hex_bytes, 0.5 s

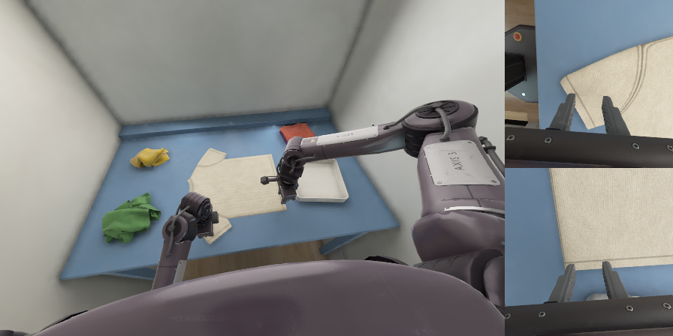R 129 662 332, -1 100 0, -16 0 99, 37. L -162 663 201, 0 100 0, -17 0 99, 37. Base. Camera 712, 0 80 59, 100 0 0

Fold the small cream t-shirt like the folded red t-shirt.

7FC8038D3800800800A9B8018048DC800800800A99800800800
